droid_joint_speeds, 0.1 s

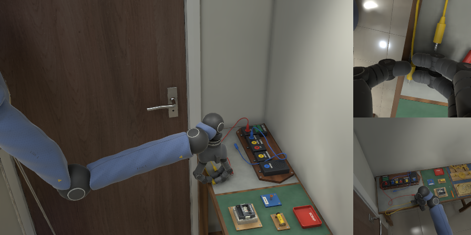R joints 22 -6 5 83 -29 -106 27, 820 -170 2, 0 0 -100, 100 -3 0, 0, tips 0 -13 158, 15 9 160, -15 11 160. Torso joints 926. Base. Camera 309 -1303 1092, 27 80 -54, 94 -34 -4

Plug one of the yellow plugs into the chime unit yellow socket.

[0.01, -0.03, 0.02, 0.06, 0.01, -0.08, -0.03, 1.00, 0.000, 0.000, 0.000, 0.000, 0.000, 0.000, 0.000, 0.000, 0.000, 0.000, 0.000, 0.000, 0.00]
